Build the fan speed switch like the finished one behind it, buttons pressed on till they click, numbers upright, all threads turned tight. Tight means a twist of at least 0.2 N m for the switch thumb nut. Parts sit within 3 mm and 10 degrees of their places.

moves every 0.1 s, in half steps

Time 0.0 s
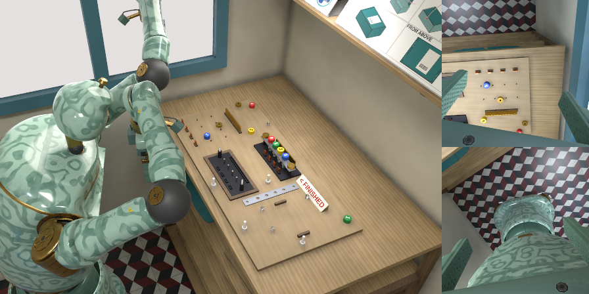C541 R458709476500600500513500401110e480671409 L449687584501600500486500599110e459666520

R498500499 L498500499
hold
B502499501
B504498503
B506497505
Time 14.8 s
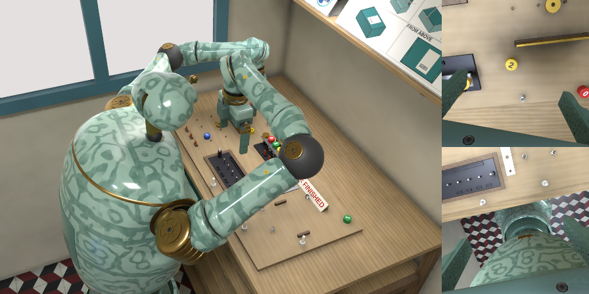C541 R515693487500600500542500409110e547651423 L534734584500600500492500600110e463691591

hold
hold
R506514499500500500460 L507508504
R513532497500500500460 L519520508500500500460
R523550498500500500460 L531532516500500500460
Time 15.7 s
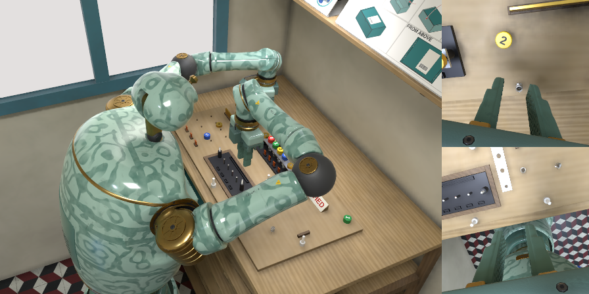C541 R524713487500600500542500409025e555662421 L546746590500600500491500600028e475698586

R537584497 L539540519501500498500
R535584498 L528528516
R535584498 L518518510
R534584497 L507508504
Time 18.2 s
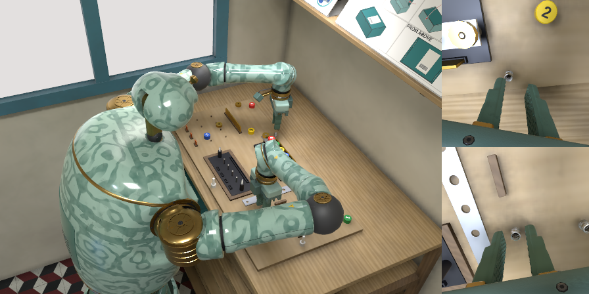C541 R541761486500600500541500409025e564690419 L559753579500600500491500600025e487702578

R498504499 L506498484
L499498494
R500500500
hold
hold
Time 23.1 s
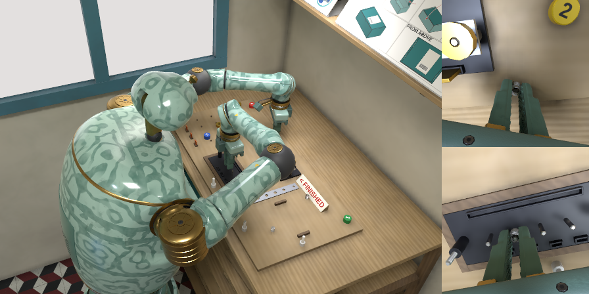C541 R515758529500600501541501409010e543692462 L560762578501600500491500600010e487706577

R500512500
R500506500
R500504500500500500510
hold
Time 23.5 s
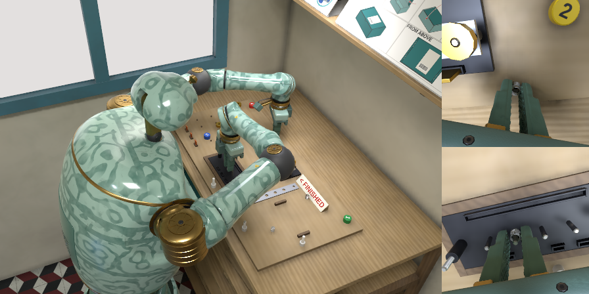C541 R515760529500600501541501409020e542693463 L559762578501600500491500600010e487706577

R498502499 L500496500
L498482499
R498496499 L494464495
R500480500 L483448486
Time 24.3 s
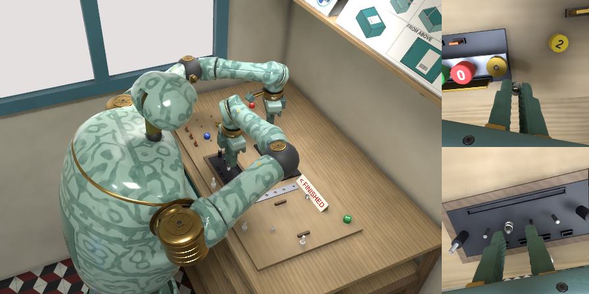C541 R517750526501600502542501409025e545686459 L550746569502600501491500600010e478698584

R541472419 L427472437
R546482410e551490420 L427482434
R547488406497500500500 L424488435
R547494406 L424496435
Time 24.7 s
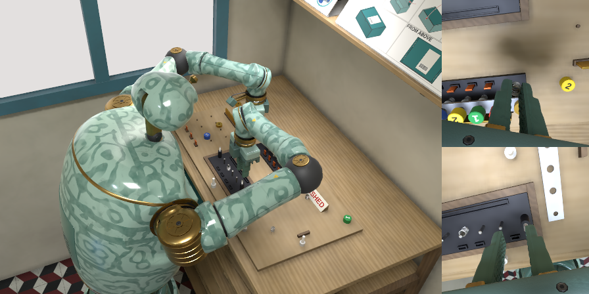C541 R527745507500600501542501409025e556682440 L534742555502600500491500600010e469693589

R548498407 L424502435
R548500407 L424508435
R548504405 L427516437
R548508405497498500500 L440530447
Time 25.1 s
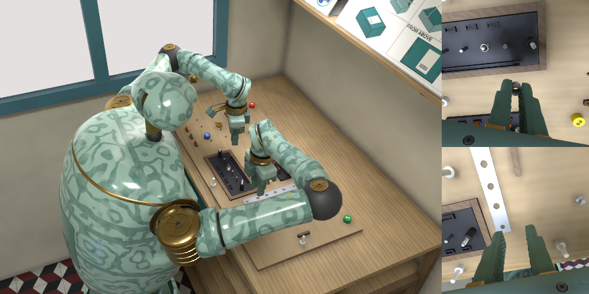C541 R537745487500600501542501409025e563681418 L517744541502600500491500600010e464692591

R545512408 L457538461
R539518421 L475536480
R532524436 L491530492
R522526458 L498518499
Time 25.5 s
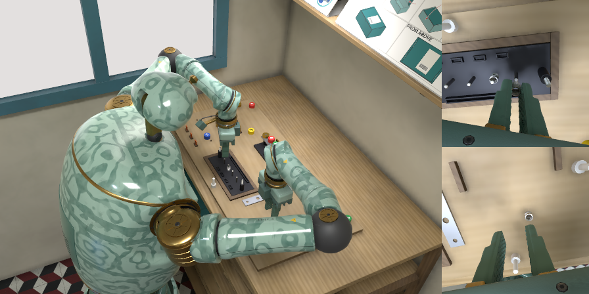C541 R546749470500600501543501410025e563683399 L512752536501600500491500600010e464696591

R512524476
R503514490
hold
hold
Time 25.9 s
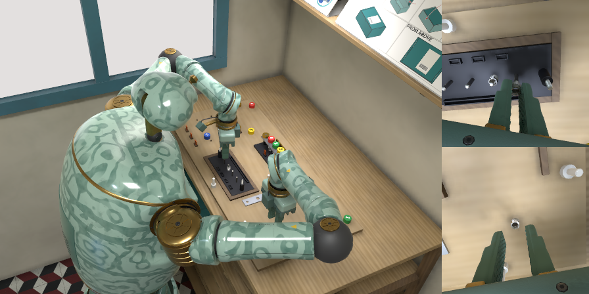C541 R548753467500600500543500410025e563685396 L512753536501600500491500600010e464696591

hold
R499518502499500502500 L502502501502500501500
R499538502 L502506501503500503500
R500540500 L502510501
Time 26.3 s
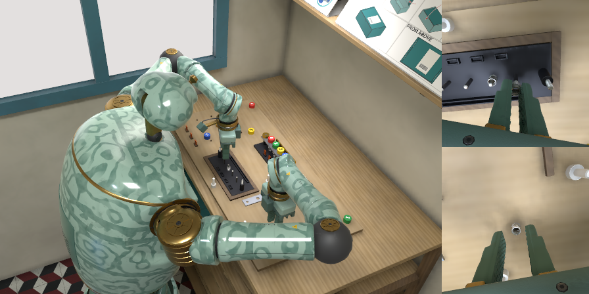C541 R548758467500600499542500409025e564687398 L512754536500600501491499600010e465696591

R498528499500502500500 L500510500
R498516499 L497510500
R498510499 L497510500
hold
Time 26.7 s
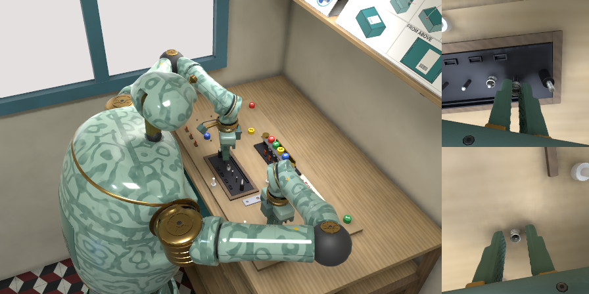C541 R548762467500600500542500409025e564690398 L512755537500600501491499600010e465697591

R500502500
R499500502500500500475
hold
hold
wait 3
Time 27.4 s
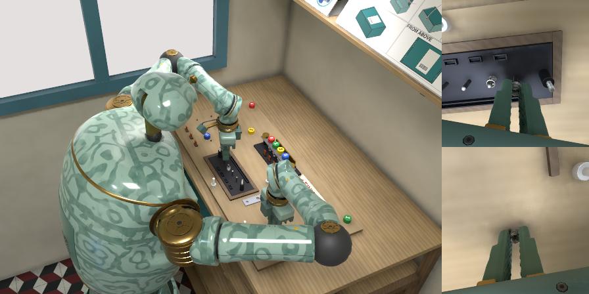C541 R548762467500600500542500409011e564690398 L512755537500600501491499600010e465697591

L498496499
L500484500
L499482502
L497492500499500502500
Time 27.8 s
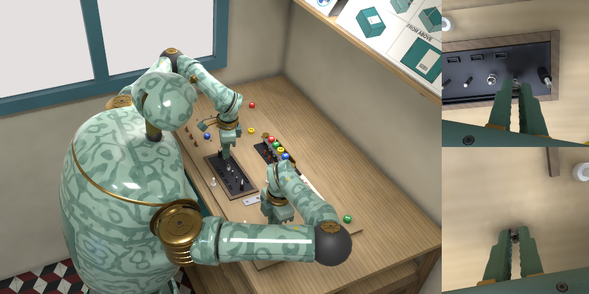C541 R548762467500600500542500409011e564690398 L512753537500600501491499600010e465696591

hold
hold
hold
L496502499500500497500
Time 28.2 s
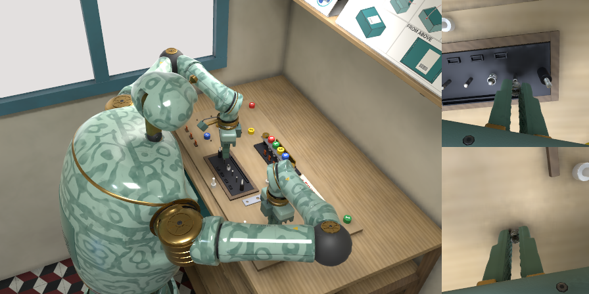C541 R548762467500600500542500409011e564690398 L512753537499600500491500600010e465696591

L494508498
L497510497501500498500
L498510499
L500510500
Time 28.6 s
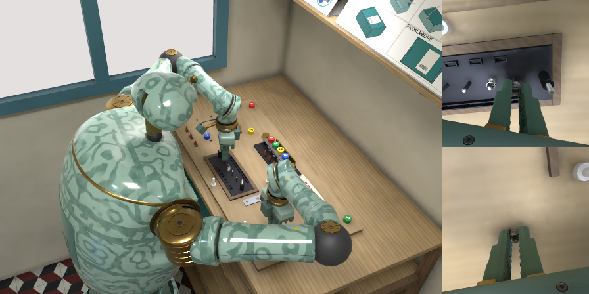C541 R548762467500600499542500409011e564690398 L511755536500600501491499600010e464697591

L500510500
hold
hold
hold
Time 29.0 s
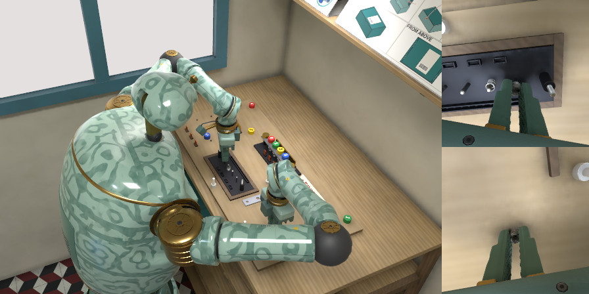C541 R548762467500600499542500409011e564690398 L512756536501600501491499600010e464698591

L497512500
L499522502
L500520500
L498512499
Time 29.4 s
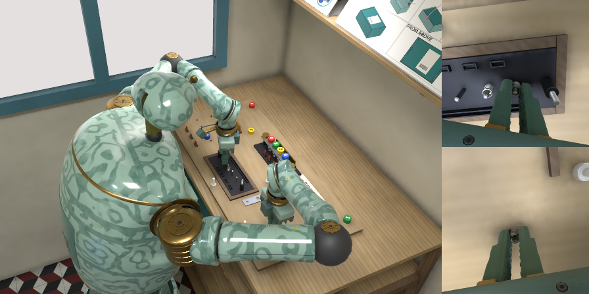C541 R548762467500600499542500409011e564690398 L511760536500600501491499600010e464700591

L500506500
L500502500500500500510
hold
hold
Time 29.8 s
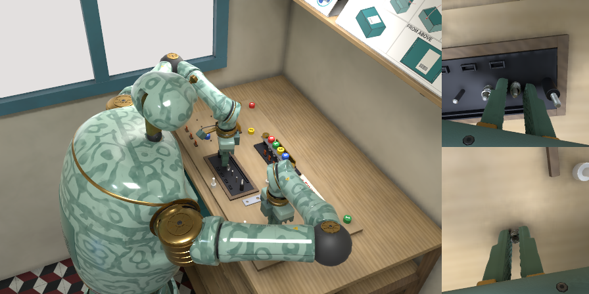C541 R548762467500600499542500409011e564690398 L512761537500600501491499600020e464701591

hold
R500496500
R497482503
R494468511 L498496499
R482460532 L498482499
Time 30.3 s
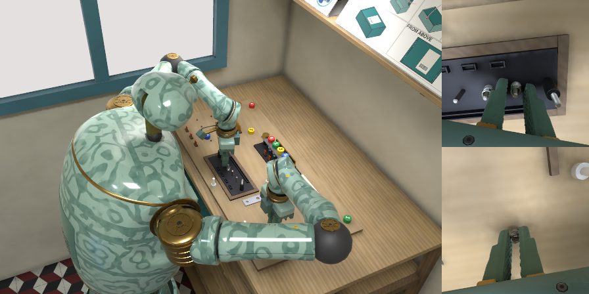C541 R547758468500600500542500409011e564688399 L512760536500600501491499600020e464701591

R470458555 L500466500
R462464575 L499450502500504500500
R455470585 L495440506500512500496
R453476588 L475452524498540499500
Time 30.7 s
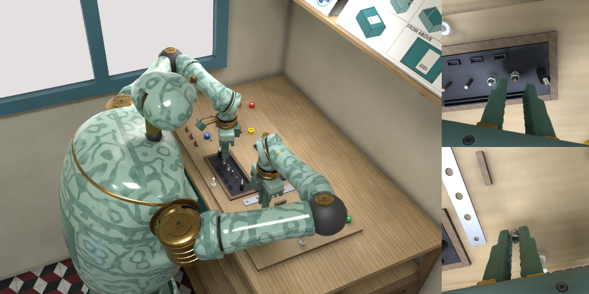C541 R539750483499600499542499409011e563684416 L511750537500600501495499600017e463694591

R450480591 L455470545498568499500
R449484593 L440488560500576500500
R449488593e468504595 L435498563500576500500
R450494591e462508590 L436506561500574500500
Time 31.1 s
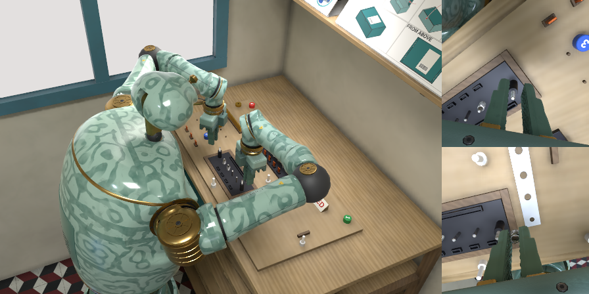C541 R528747504499600499542499409011e557683438 L499747549501600500548500588016e444697596

R452498590e456510588 L438512563502572501500
R458508579 L444518555502566501500
R467520561 L457520542500558500500
R483526533 L474518525500544500500
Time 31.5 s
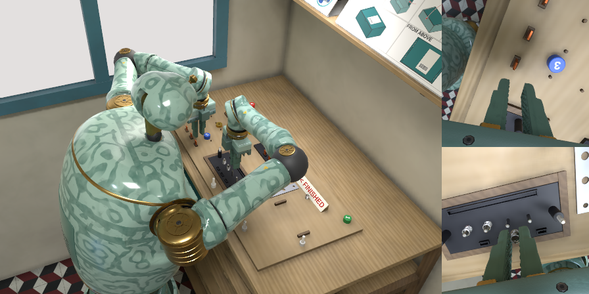C541 R519749521499600499542499409011e548685455 L488750561500600499584500554016e424700595

R495528509 L487516513502528501500
R501518498501500498500 L495508503502514501500
hold
hold
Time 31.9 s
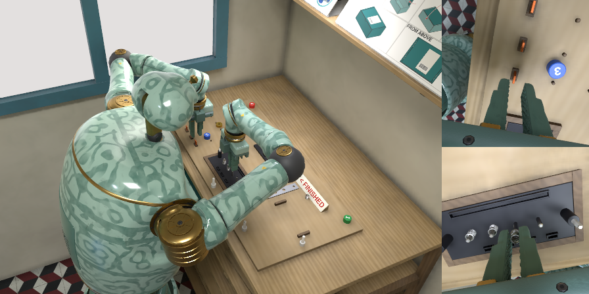C541 R518753522500600499542500409011e547688457 L486752562500600500591500542016e421700594

hold
hold
hold
R501500498
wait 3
R498502499503500500500 L500520497
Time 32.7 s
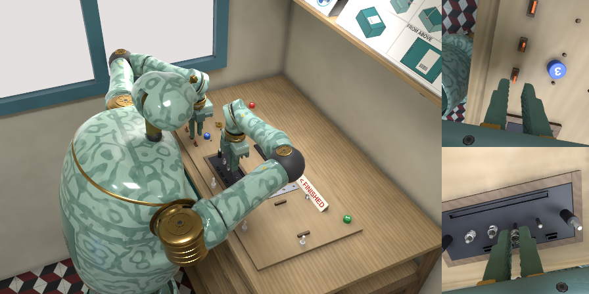C541 R518753522500600499542500409011e547688456 L486752562500600500591500542016e421700594

R498504499504500498500 L499538494500500497500
R498508499503500497500 L500536497
R498510499 L498528499
R498510499 L498518499
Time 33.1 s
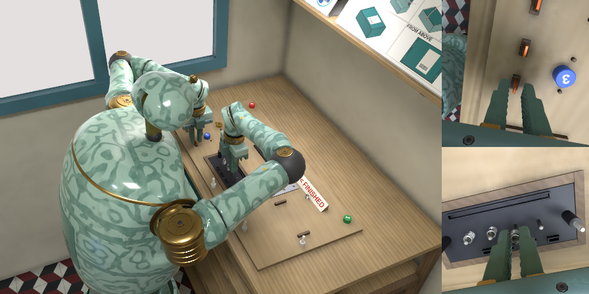C541 R518754522501600501542501409011e548689456 L486760562501600500591500542016e421702594

R500510500 L500510500
L500504500
hold
L498500499500500500484
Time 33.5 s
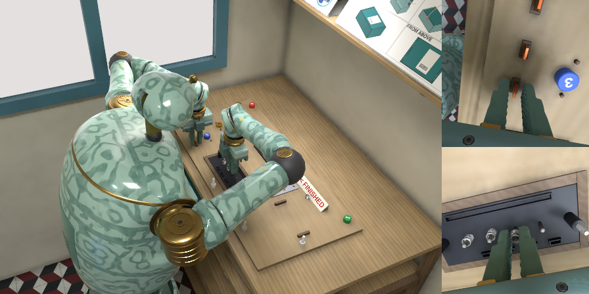C541 R518756522501600501542501409011e548689456 L486762562501600500591500542016e421702594

hold
hold
hold
hold
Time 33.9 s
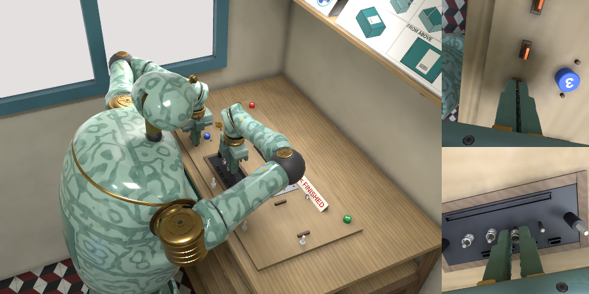C541 R518756522501600501542501409011e548689456 L486762562501600499591500542002e421702594

hold
R498512499
R498522499
R500518500
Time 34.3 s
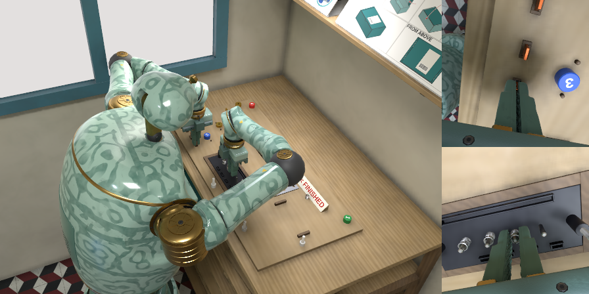C541 R518758522501600501542501409011e548691456 L486762562501600500591500542002e421702594

R500512500
hold
R498502499500500500510
R498502499
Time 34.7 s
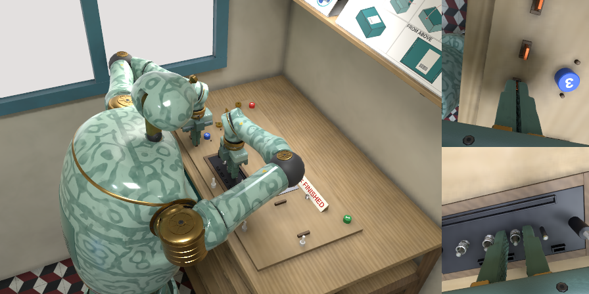C541 R518760522501600501542501409021e548692457 L486762562501600500591500542002e421702594

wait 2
R500498500
hold
R500496500 L500496500
R498480499 L501482498
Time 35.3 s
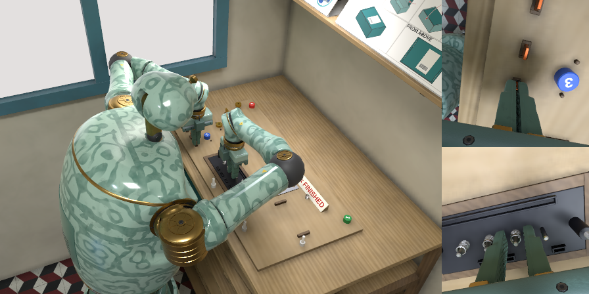C541 R518760522501600501542501409021e548692457 L486761562501600499591500542002e421702594

R503464497500500500504 L502466494
R522456489 L517458473
R547454481 L533460447
R573466472 L546468429
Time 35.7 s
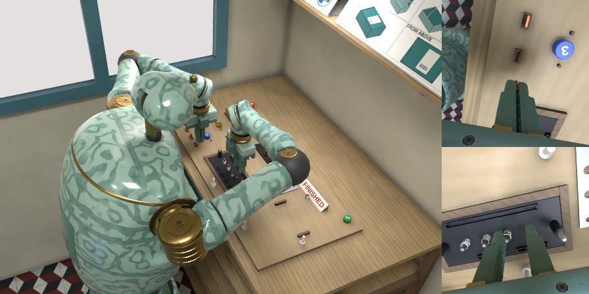C541 R526750519501600501542501409025e550686453 L491753554501600500591499542002e429702595

R591478466 L552476418500502500500
R595488464499500502500 L553484414
R596492463 L553492414
R596496463 L546504426
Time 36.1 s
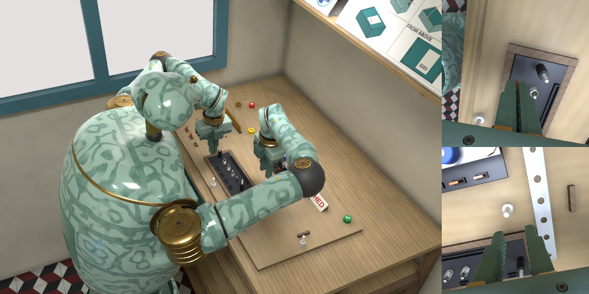C541 R547748511500600501542501409025e556684441 L503750536501600501591499541002e456701593

R599500462 L536514441
R596502463 L520522467
R595506464498500499500 L506526489
R582510470 L498518499
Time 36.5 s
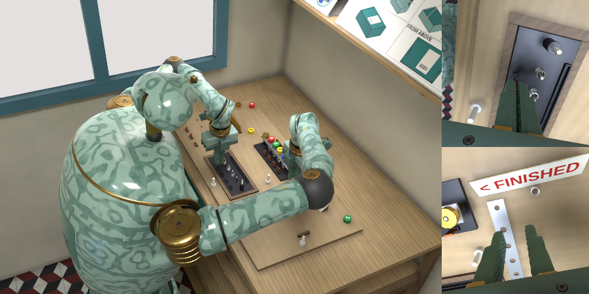C541 R568749504500600501542501409025e560684432 L507755530501600500591499541002e466703590

R569514474 L497506500500500500500
R545518480500500500500
R525518489
R511510496
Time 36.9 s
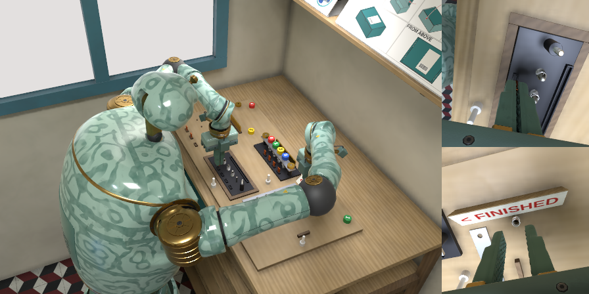C541 R578753500500600501542501409025e561687430 L507755530501600500591499541002e466704590

hold
L500498500
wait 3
R497498500
hold
R497498500
hold
hold
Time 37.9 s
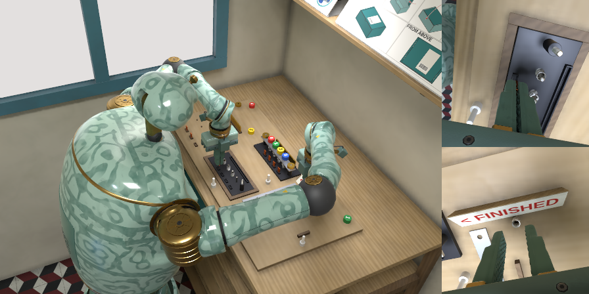C541 R577753500500600501542500409025e561687430 L507755530501600500591499541002e466704590

R498518499 L500510497496500489500
R498536496497498500500e503528503 L499518494492500478500
R497536497 L497514497491500477500
R498526499500500500500 L497508500493500481500
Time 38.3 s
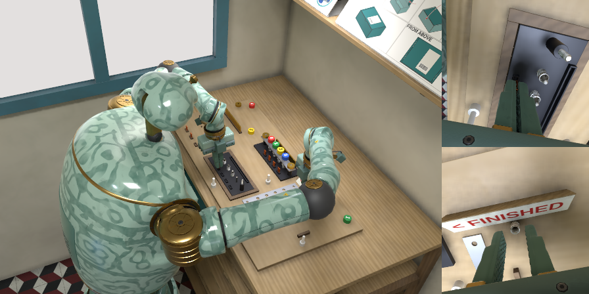C541 R577759500500600499543499410025e562691430 L507758529513599495590490541002e459709592

R500516500 L498506499496500489500
R500512500
L497508497
R500502500500500500475
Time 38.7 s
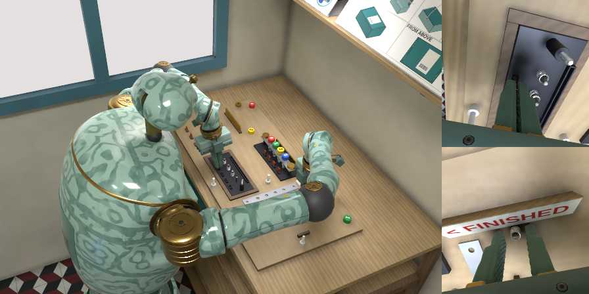C541 R577762500500600500543500409025e562693430 L507758529518598494590486542002e456710592

L494508498
L493508499
L493508502
L493508505
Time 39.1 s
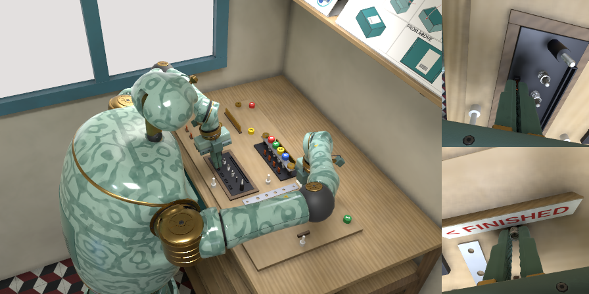C541 R577762500500600500543500409010e562693430 L506758529519598494590485542002e455710593

L496508505504500511500
L500506503509500520500
L502506501512500526500
L503504500509500523500
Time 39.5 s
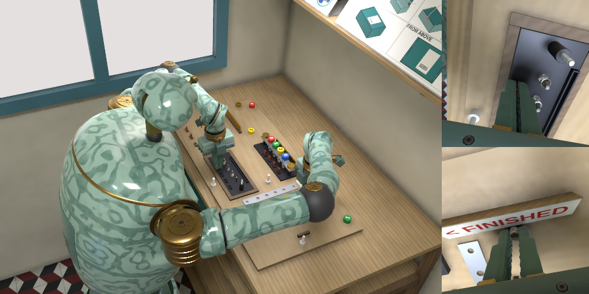C541 R577762500500600500543500409010e562693430 L506760530506600498591495541002e463708591

L501502498504500514500
L501502498
hold
hold
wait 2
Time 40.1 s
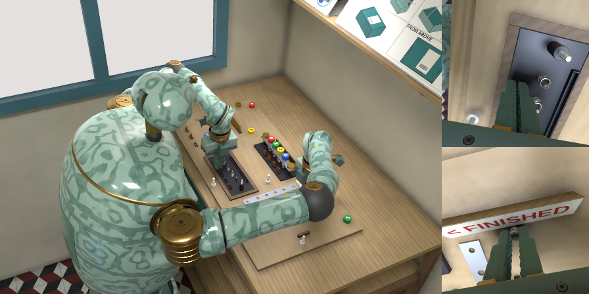C541 R577762500500600500543500410010e562693431 L506760530500600500591500541002e466707589

R501500498
R503500497
hold
hold
hold
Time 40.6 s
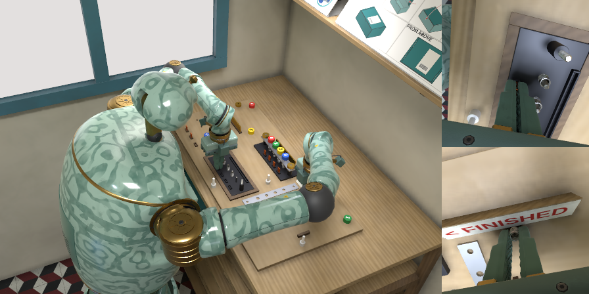C541 R578762500500600500543500409010e562693430 L506760530500600500591500541002e467707589

R498482499 L500502500500500500511
R493464502
R471458507
R444460514 L498496499
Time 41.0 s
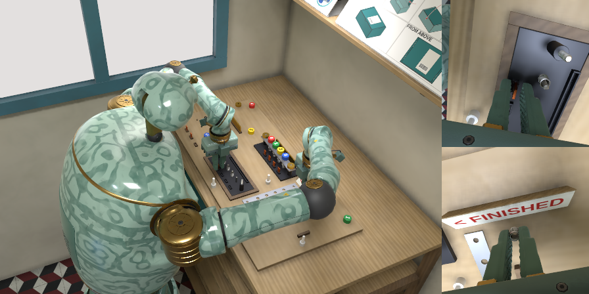C541 R575756500500600500543500409010e562689430 L507760530500600500591500541013e467707589

R422464519 L498482499
R411470523 L497466503500500500503
R404476525 L489454519
R404480525 L475452539
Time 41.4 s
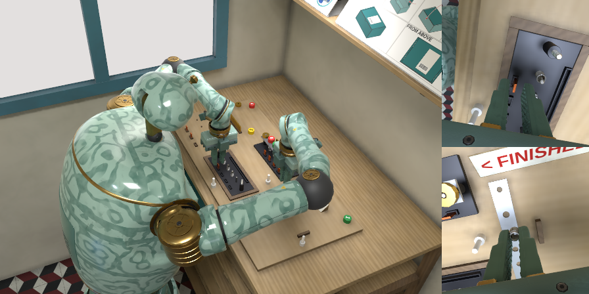C541 R556749505500600500543500409010e560684433 L506754531500600500591500541016e465703591

R403486523 L462462562
R406488523 L453478578
R404492525 L450488586
R406498526 L446494587
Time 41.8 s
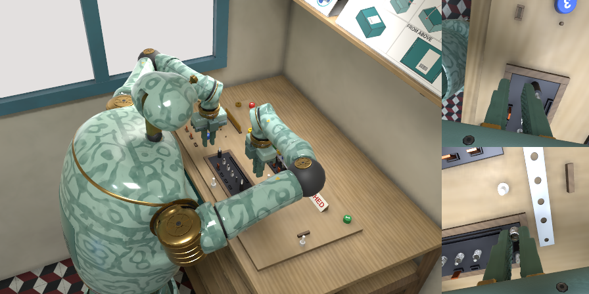C541 R535747511500600499543499410010e556683442 L496748548500600500591500541016e442700596

R421508520 L446500587
R436518515 L449504587
R465524508 L456510575
R489526501 L463516560
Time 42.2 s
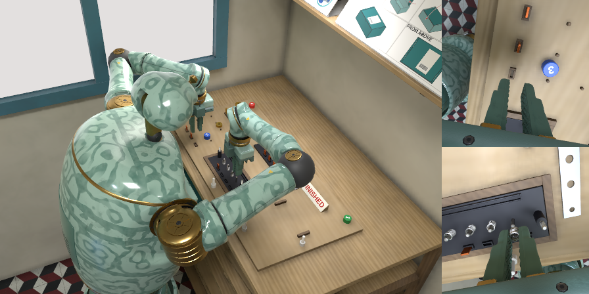C541 R521750514500600499543499410010e552685449 L485749566500600499591501541016e419699594

R498516499 L476518542
L485518524501498498500
L492512509
hold
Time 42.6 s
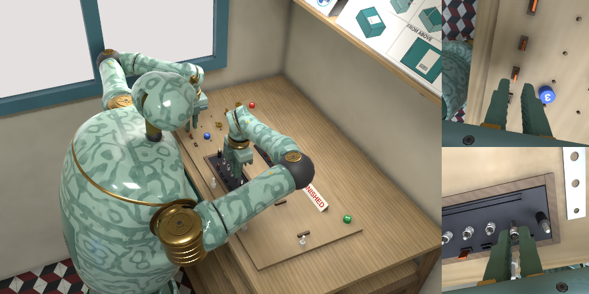C541 R521753514500600499543500410010e552686450 L481753572500600500591500542016e411699592

L500500500
hold
R500500500501500498500 L498502499
R497502500 L498518499
R496504502503500497500 L498534499
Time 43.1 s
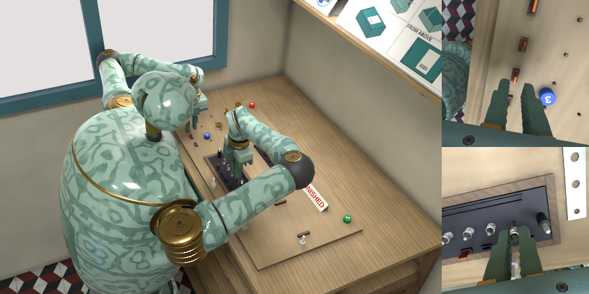C541 R521753514500600500543500410010e552686450 L481755572500600500591500542016e411699592

R497508500 L500536500
R498510499 L498528499
R500510500 L498516499
R500508500 L498508499
